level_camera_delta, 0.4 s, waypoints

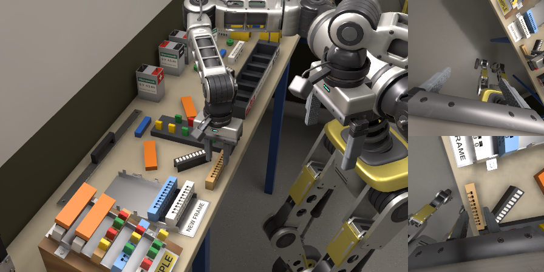R 31 819 898, 0 100 0, -93 0 36, 34. L 206 514 608, 0 100 0, -32 0 95, 110. Base. Camera 1735, 0 64 77, 100 0 0

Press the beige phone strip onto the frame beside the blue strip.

R500511500500500500500 L500500500
